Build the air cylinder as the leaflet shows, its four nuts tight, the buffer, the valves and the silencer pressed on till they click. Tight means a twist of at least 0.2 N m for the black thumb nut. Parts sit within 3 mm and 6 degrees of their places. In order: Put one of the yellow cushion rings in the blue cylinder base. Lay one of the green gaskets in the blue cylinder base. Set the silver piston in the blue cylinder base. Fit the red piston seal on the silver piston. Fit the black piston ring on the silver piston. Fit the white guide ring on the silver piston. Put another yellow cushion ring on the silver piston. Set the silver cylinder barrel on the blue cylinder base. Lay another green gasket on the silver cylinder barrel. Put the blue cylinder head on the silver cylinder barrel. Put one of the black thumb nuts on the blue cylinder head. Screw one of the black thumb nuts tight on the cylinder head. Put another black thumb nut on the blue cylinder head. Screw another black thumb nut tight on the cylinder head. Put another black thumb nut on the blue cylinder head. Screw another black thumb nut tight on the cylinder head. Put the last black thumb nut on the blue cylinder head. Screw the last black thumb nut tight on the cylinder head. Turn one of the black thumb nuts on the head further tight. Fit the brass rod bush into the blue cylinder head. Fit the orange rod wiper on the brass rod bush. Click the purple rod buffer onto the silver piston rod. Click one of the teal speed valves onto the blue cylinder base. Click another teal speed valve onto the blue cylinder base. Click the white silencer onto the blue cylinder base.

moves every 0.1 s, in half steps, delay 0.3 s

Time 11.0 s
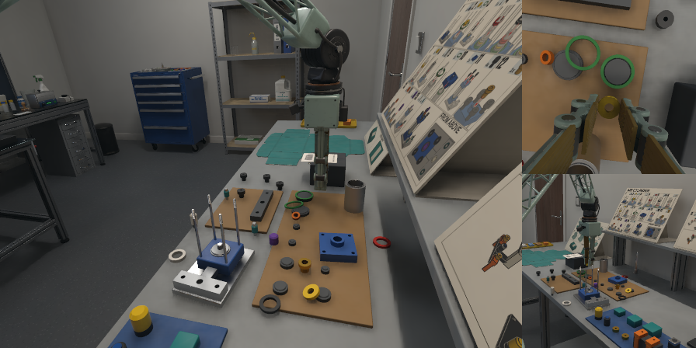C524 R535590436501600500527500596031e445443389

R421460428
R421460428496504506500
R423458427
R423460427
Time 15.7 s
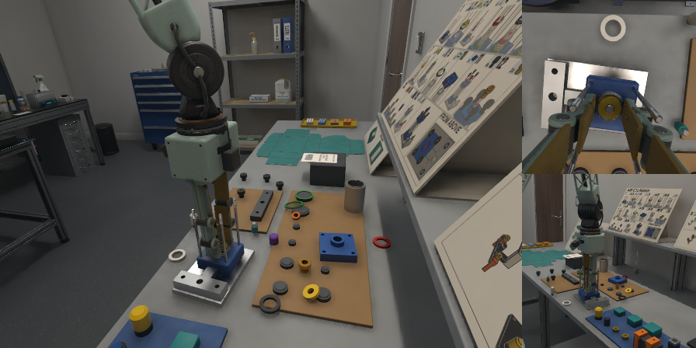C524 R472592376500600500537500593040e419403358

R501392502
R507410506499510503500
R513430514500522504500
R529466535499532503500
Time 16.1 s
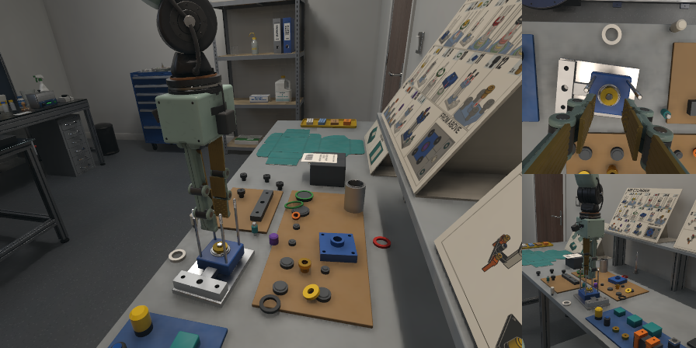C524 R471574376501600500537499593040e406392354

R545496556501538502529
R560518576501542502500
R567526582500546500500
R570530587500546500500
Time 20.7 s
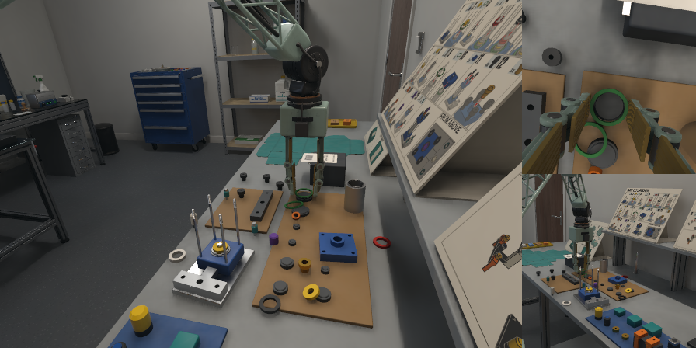C524 R525599442500600500597500474053e442443395

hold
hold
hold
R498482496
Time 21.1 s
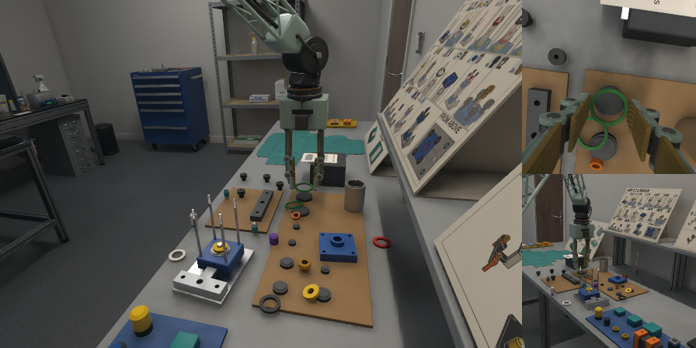C524 R525594442500600500597500474054e441441394

R494466492500502500500
R478452475
R462454456500502500500
R447454436500504500500
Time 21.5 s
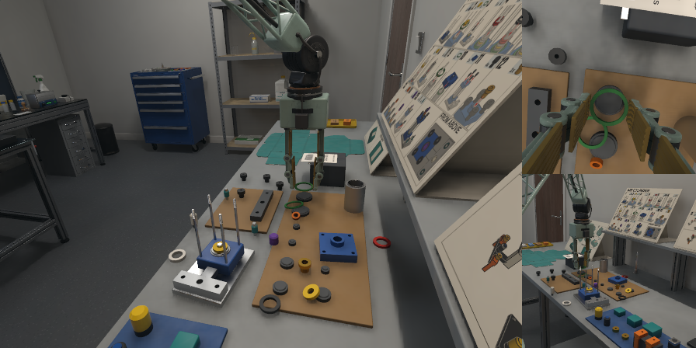C524 R525592441500600500597500474053e441441394

R440456426
R436462421498504505500
R436462421498504505500
R436462421
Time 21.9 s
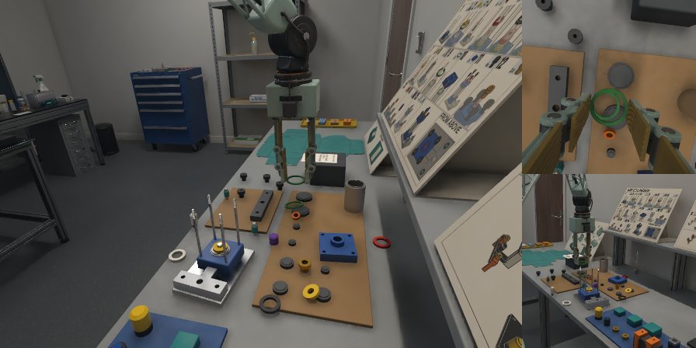C524 R516583431502600501596498472053e434428387

R436460421497502503500
R434460422495504504500
R437462423
R436462421496504506500
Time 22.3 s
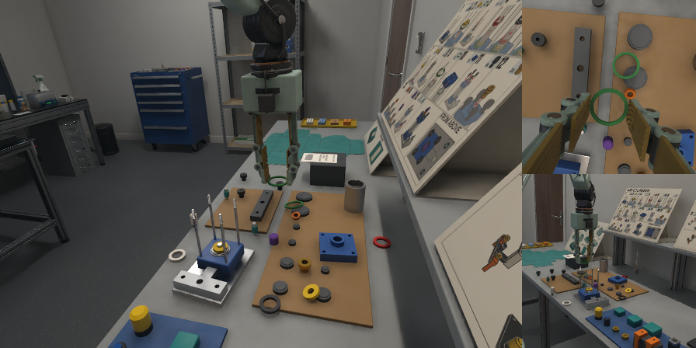C524 R503575415502600502595498470053e424413376

R436462421
R436462421498504505500
R437462423497504503500
R438464425
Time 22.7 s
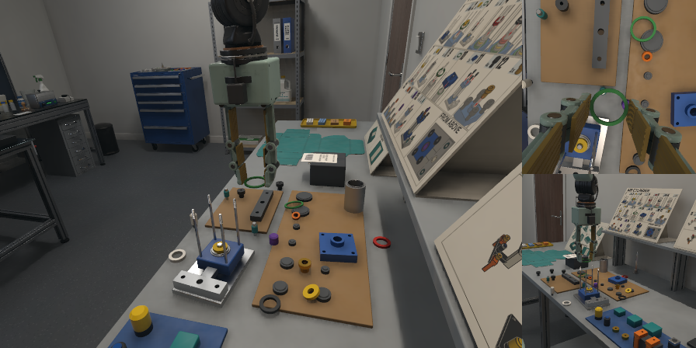C524 R491568401502600501595498468053e413400366

R444470429495502504500
R457492445495504504500
R469512461
R484526479497502503500
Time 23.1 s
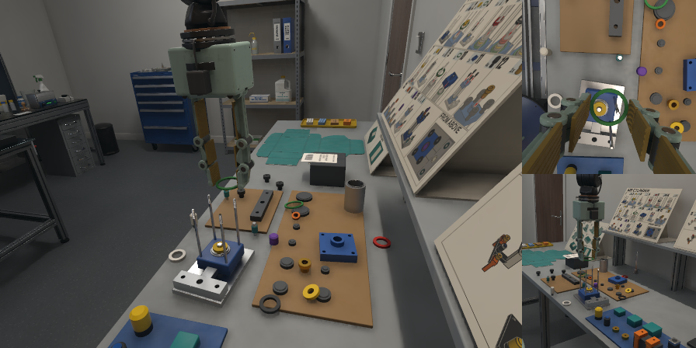C524 R478560385502600501594499465053e401389355

R494526492
R499518498
hold
hold
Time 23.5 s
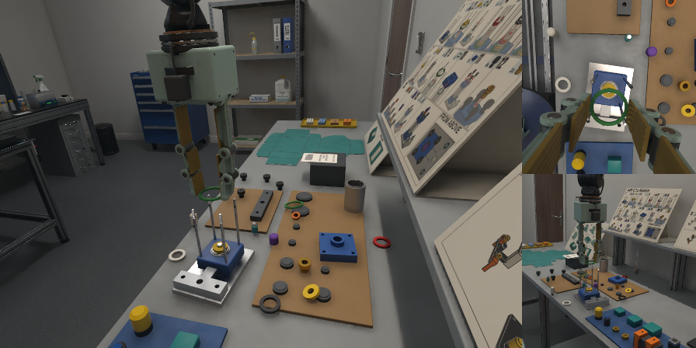C524 R471561376501600500593499464053e397387351

hold
R501512502
R503526501
R503548501
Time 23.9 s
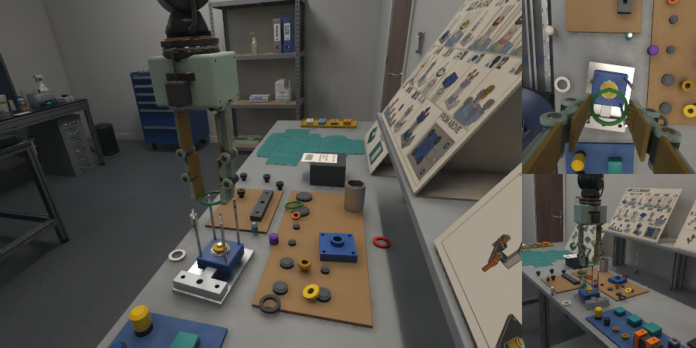C524 R471563376500600500593500463053e399388352

R500562500
R501572502
R500574500
R500572500
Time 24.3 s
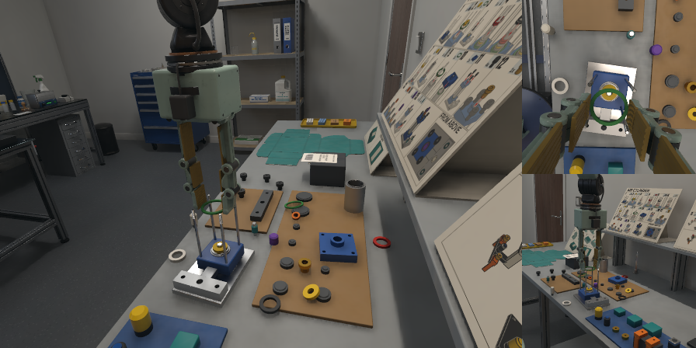C524 R471570376500600500593500463053e403390353

R500570500
R500558500
R500544500
R500528500
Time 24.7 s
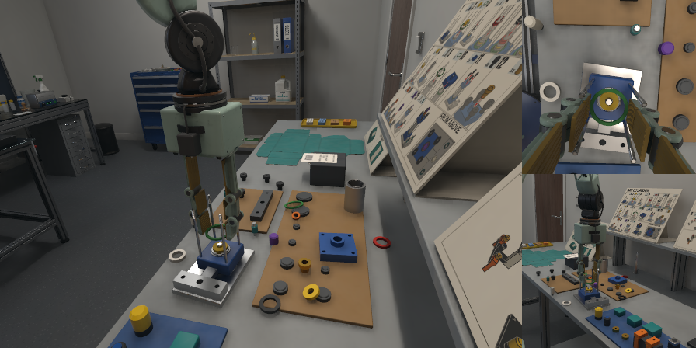C524 R471583376500600500593500463053e414398357

R500522500
hold
R499504498
hold
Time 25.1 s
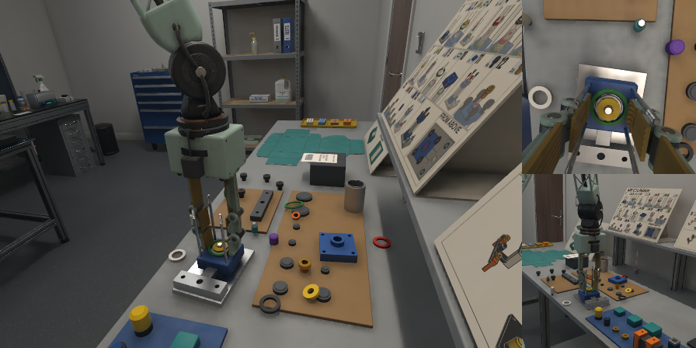C524 R472594376500600500593500463053e420404359

hold
R499504498500500500514
R499504498500500500508
hold
R498502501
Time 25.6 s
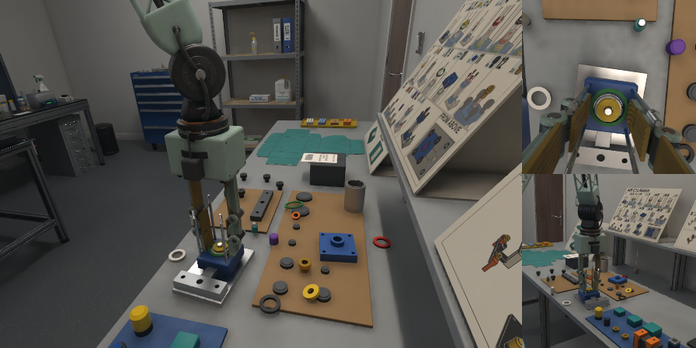C524 R472594376500600500593500463053e421404359

hold
hold
R500502500
hold
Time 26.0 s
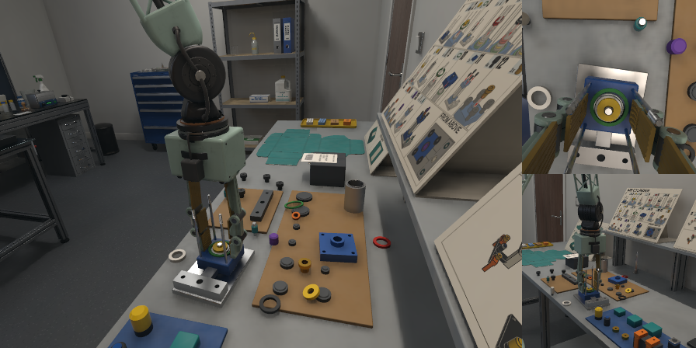C524 R472594376500600500593500463061e421404359

hold
R500484500
R500460500
R498424501
R500402500
R500390500
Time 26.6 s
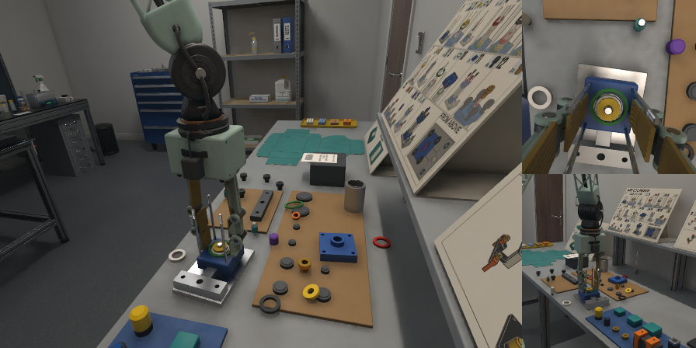C524 R472593376500600500593500463061e421404359

R502390499498500501500
R507402501493494499500
R515420504486486498500
R539454509480478496500
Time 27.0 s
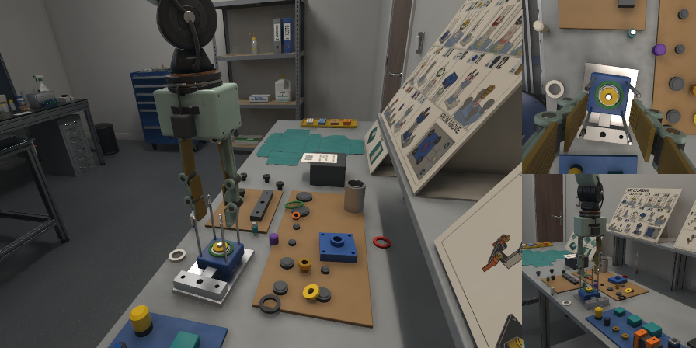C524 R471572376501600500593499463061e407393354

R560482512478474495466
R580504517475472494500
R588510520474470490500
R592514520473470488500
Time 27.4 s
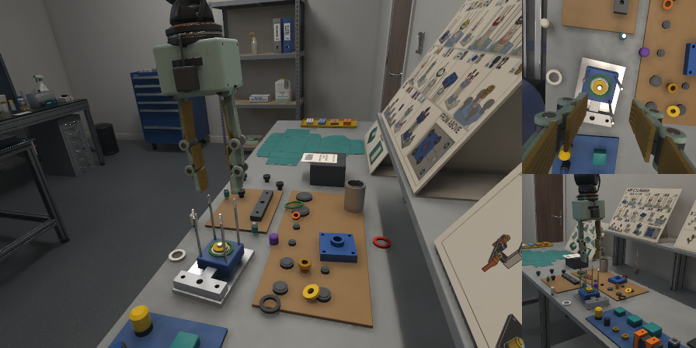C524 R475558377504600493596494472061e397387354

R591512518475470487500
R592510520475470487500
R592508520474470486500
R592506520474470486500
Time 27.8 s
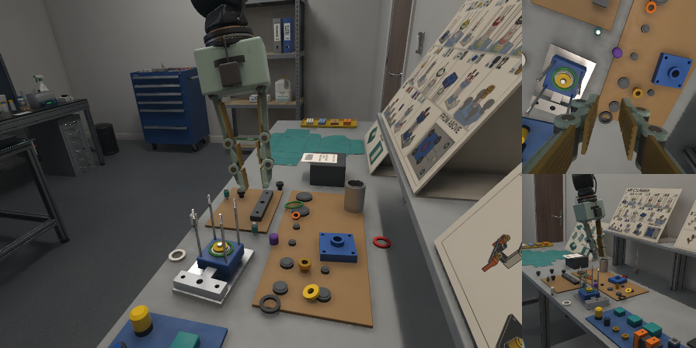C524 R492560380511597478599487494031e406395364

R592506520476470485500
R592502520476470485500
R592500520476468485500
R595500521476468485500
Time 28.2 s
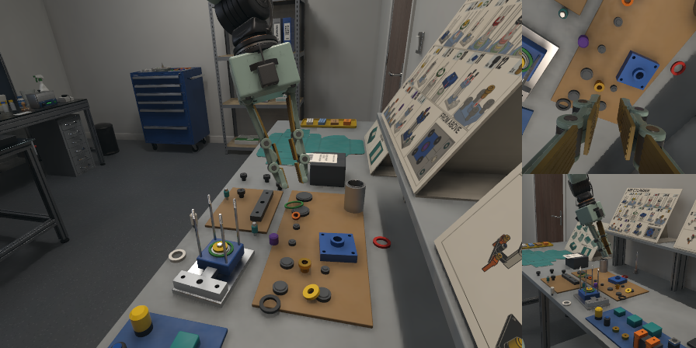C524 R510561384523591466597482517027e414404373

R592502520475468483500
R590506519473468484500
R588510520474468486500
R585522519476468485500
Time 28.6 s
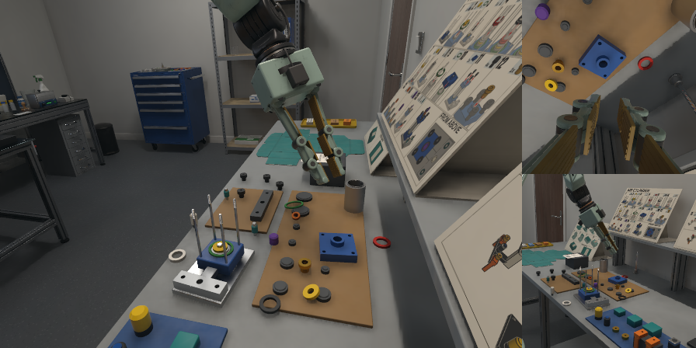C524 R532561389538582458588480542027e421412381

R581532518476468485500
R576542518476468485500
R572552518476468485500
R567558513476468485500
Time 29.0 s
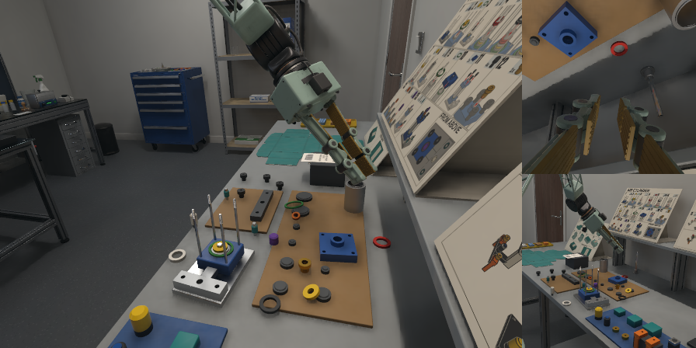C524 R549565392553571454576484563027e429422387

R566562514476466485500
R566560505476468487500
R563554498479470488500
R550538493484476490500
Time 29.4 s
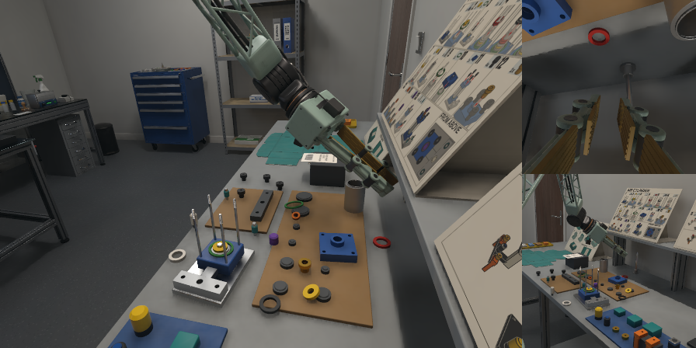C524 R564575395567559455560491579027e437435393

R533524492490482492500
R515508495
R505506498
hold
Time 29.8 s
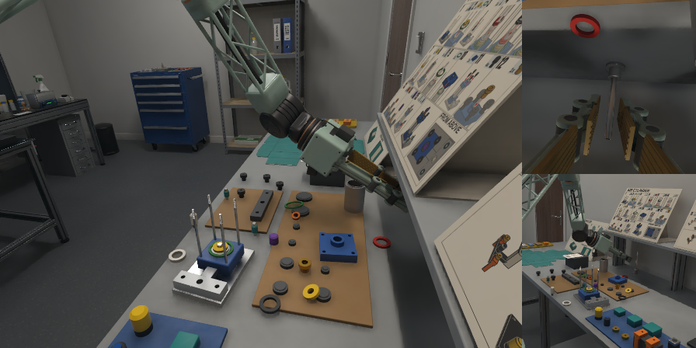C524 R575584395578549460546500589027e446449394

R500500500500498500500
R504502498
R515508493
R530518489
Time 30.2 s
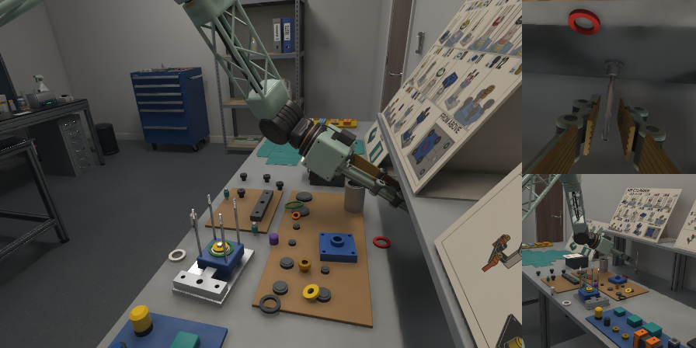C524 R576585394580547462543500590027e447450393

R545528482
R551530477
R543528478
R530516484
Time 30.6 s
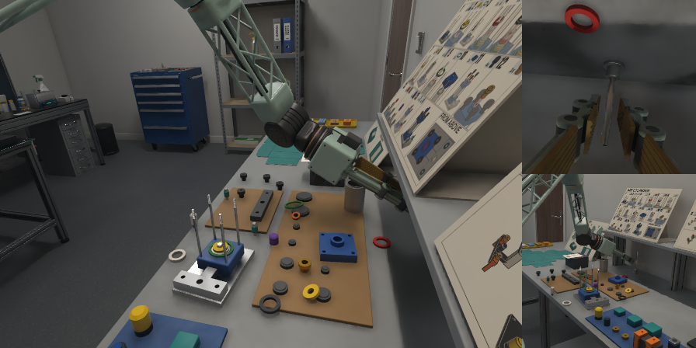C524 R580588393580547462543500590027e449452392

R513506494
hold
hold
hold
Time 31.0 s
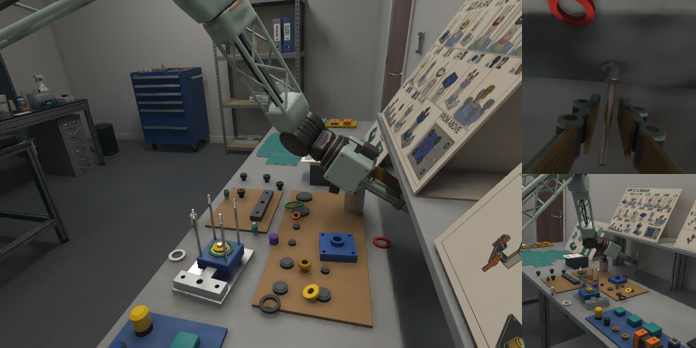C524 R588592389579547462543500590027e455460390

hold
R500500500500500500473
hold
hold
hold
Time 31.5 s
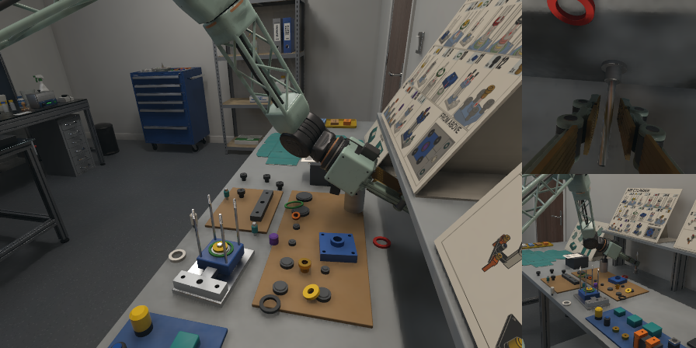C524 R588592389580547462543500590027e455460389

hold
hold
hold
R493496503
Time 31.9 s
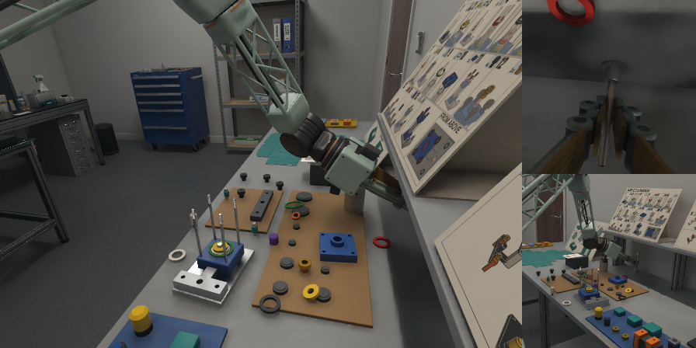C524 R588592389580547462543500590011e455460389

R482490508
R470480516
R464478518
R469482514
R480488509
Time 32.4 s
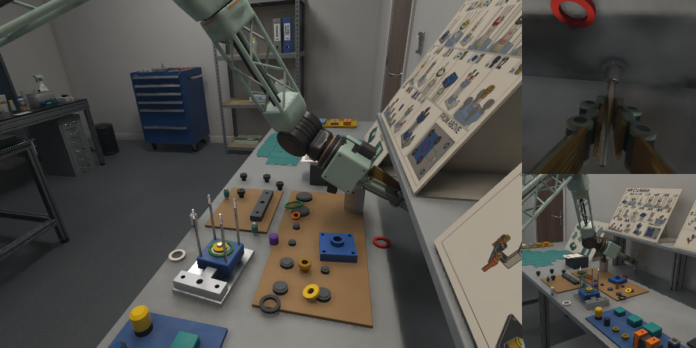C524 R586591390580547463542500591011e454458390

R493494503
hold
R500500500
hold
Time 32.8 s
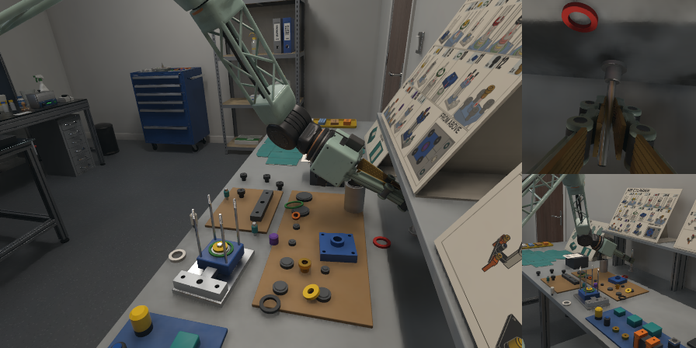C524 R580588393580547463542500591011e450453392

R496500502
R482496504500502500500
R463488510500506500500
R433478517500512500500
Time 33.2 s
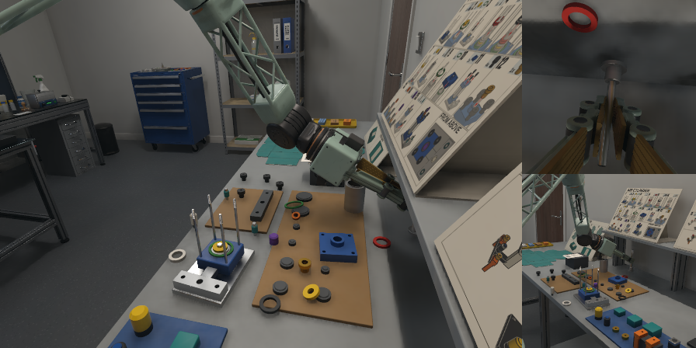C524 R580588393580547462543500590011e450453392

R411472522498518501500
R397466524498522501500
R393466522498524501500
R395460515498526501500
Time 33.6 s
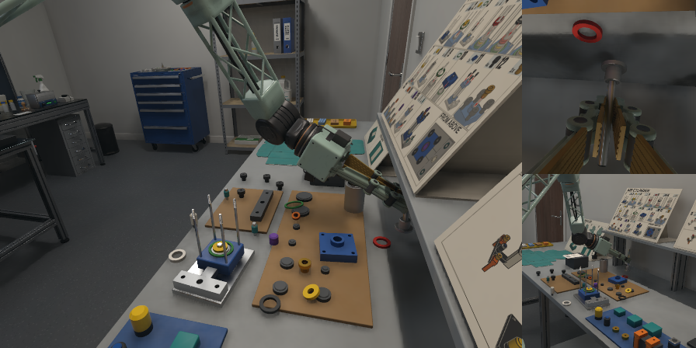C524 R571585395578547460546499589011e446450395

R398454507498524501500
R399448495497524503500
R402444487497524503500
R404440482498526501500
